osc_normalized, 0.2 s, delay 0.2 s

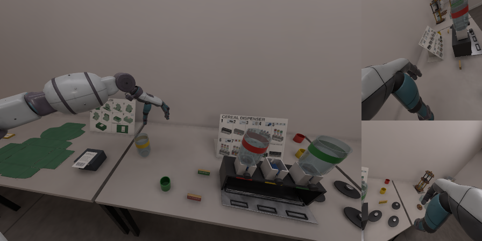R 523 -545 485, 21 -14 -97, 80 -55 25, 30, tips 22 23 153, 22 93 155, 9 54 93. L 674 391 305, 1 0 -100, -76 65 -1, 110, tips 21 7 153, 30 -123 155, 6 -123 155. Base. Camera 196 35 685, 76 33 -56, 39 -92 0

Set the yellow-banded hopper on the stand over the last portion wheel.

[0.000, 0.000, 0.000, 0.000, 0.000, 0.000, 0.49, 0.000, 0.000, 0.000, 0.000, 0.000, 0.000, 0.000, 0.000, 0.000, -0.093, 0.221, -0.156, 0.002, -0.004, 0.030, -0.84, 0.000, 0.000, 0.000, 0.000, 0.000, 0.000, 0.000, 0.000, 0.000, 0.000, 0.000, 0.000]
